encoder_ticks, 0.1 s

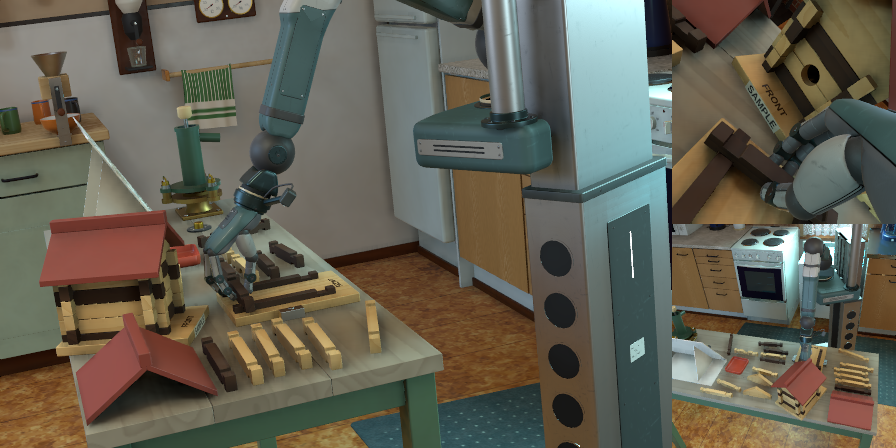R joints -64 48 109 -9 2, 291 511 40, -7 -9 -99, 46 88 -11, 12, tips 15 34 124, 24 60 125, 6 61 125. Torso joints 657. Base. Camera -1053 1502 550, 72 -65 -24, -69 -72 -11
1318,2599,3287,1944,2069,12,15,34,124,24,60,125,6,61,125,657,0,0,2048

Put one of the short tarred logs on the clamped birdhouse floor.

1318,2604,3286,1940,2069,0,15,38,123,24,58,125,6,59,124,657,0,0,2048
